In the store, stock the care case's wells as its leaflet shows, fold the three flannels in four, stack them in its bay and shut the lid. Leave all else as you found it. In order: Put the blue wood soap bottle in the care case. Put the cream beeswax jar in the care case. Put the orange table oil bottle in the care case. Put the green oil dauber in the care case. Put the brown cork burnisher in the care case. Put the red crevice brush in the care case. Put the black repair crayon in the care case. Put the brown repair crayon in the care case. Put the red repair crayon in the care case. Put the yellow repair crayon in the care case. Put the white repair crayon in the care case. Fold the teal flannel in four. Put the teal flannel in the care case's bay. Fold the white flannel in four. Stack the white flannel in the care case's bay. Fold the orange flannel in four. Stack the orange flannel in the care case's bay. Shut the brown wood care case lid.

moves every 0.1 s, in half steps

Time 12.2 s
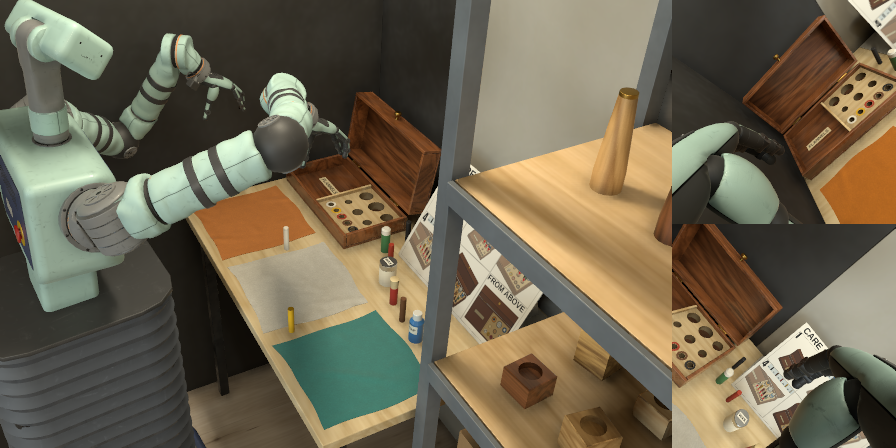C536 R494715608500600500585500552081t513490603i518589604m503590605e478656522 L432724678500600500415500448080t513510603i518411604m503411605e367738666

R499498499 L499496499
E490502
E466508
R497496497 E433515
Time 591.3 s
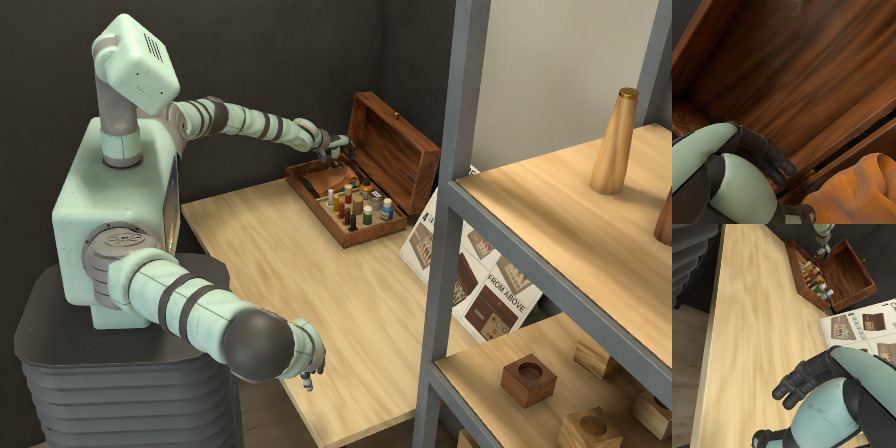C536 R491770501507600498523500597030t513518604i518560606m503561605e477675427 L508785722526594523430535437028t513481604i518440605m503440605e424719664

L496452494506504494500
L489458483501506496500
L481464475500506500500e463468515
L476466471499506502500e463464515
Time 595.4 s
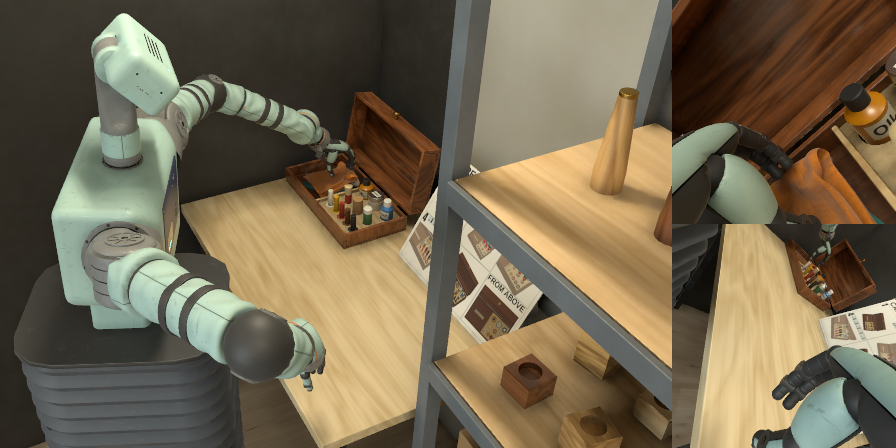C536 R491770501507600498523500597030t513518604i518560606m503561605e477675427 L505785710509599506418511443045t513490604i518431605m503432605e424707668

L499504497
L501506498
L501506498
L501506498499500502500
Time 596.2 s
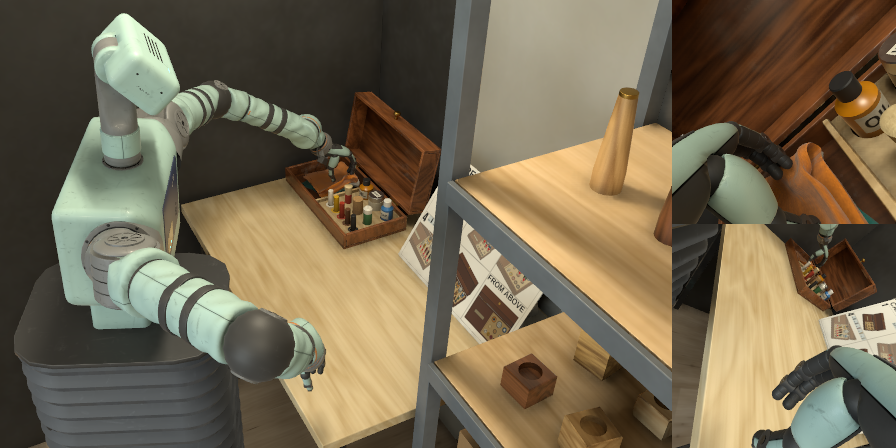C536 R491770501507600498523500597030t513518604i518560606m503561605e477675427 L506790710507600505418509443045t513490604i518431605m503432605e427710667

L500506500
L503506499
L503506499
L500506500500500500500
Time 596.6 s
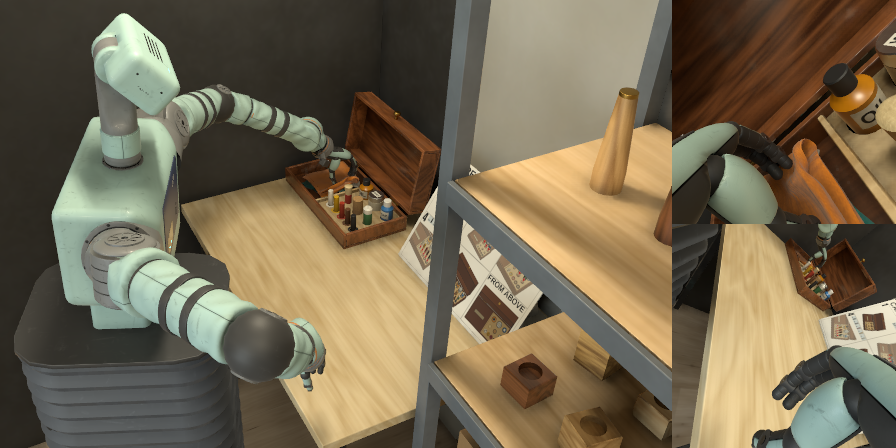C536 R491770501507600498523500597030t513518604i518560606m503561605e477675427 L506792710506600505418507443046t513490604i518431605m503432605e429712666

L500506500
L500504500499500502500
L500502500
hold
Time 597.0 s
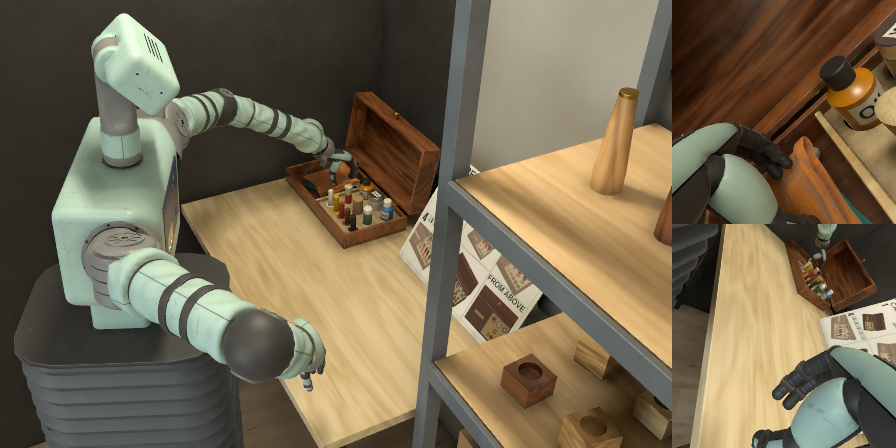C536 R491770501507600498523500597030t513518604i518560606m503561605e477675427 L507794711505600504418506443046t513490604i518431605m503432605e430714665

hold
L497480497501498498500
L497462497501496496500
L495448496502494494500
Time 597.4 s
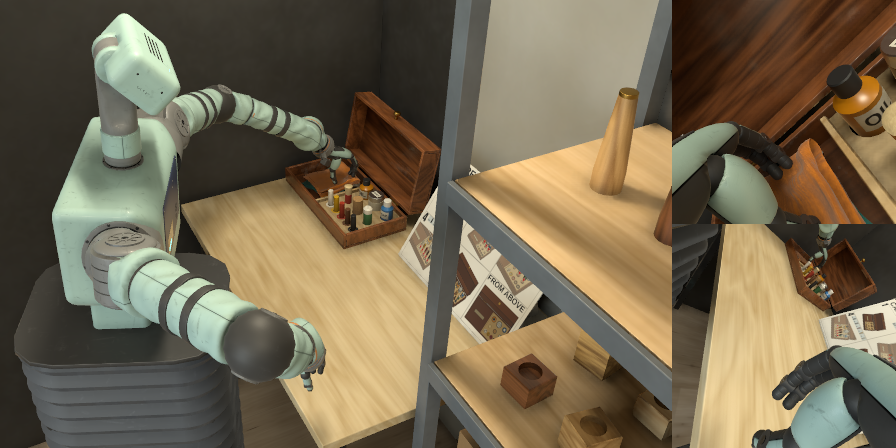C536 R491770501507600498523500597030t513518604i518560606m503561605e477675427 L507791710506600504419508442046t513490604i518431605m503432605e428711666

L492440493503492492500
L490436486502486488500
L489436482503480484500
L490438480502476482500
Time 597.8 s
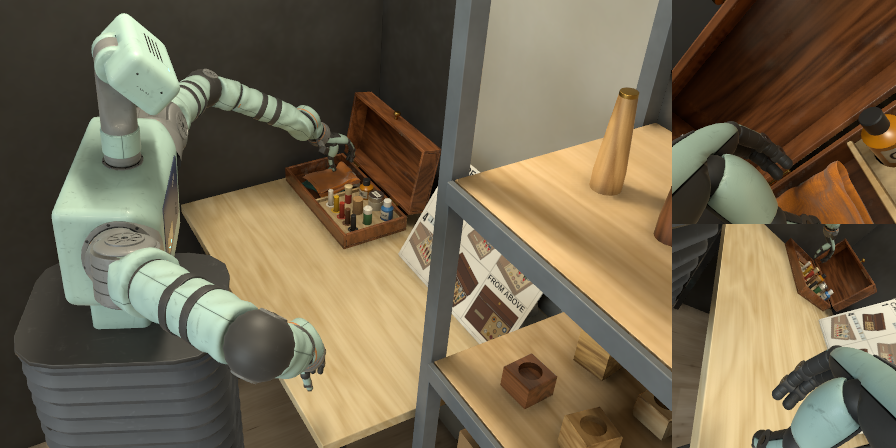C536 R491770501507600498523500597030t513518604i518560606m503561605e477675427 L505778708514599508426516434046t513490604i518431605m503432605e420703669

L490440480500474481500
L491442478500474481500e471474505
L491444478501476479500e475476504
L492448480502478482500e482480502
